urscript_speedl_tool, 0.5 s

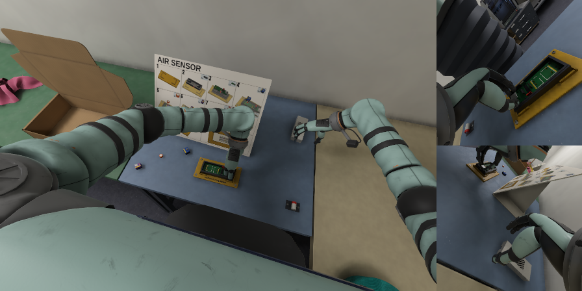R 329 605 383, 0 100 0, -92 0 39, 59, tips 13 4 105, 20 76 106, 5 76 105. L 39 643 267, 1 100 -6, 23 5 97, 16, tips 12 -25 104, 20 -53 106, 5 -53 105. Base. Head 16 59. Camera 682, 0 86 51, 100 0 0

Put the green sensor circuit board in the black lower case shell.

speedl(in_tool([0.000, 0.000, 0.000, 0.00, 0.00, 0.00]), a=5) # right
rq_move(67) # right
set_thumb([0.000, 0.000, 0.000]) # right
set_index([0.000, 0.000, 0.000]) # right
set_middle([0.000, 0.000, 0.000]) # right
speedl(in_tool([0.000, -0.003, -0.023, 0.00, 0.00, 0.00]), a=5) # left
rq_move(190) # left
set_thumb([0.000, 0.002, 0.002]) # left
set_index([0.000, -0.002, 0.000]) # left
set_middle([0.000, 0.002, 0.000]) # left
set_base([0.000, 0.000, 0.000])
set_head([0.00, 0.00])
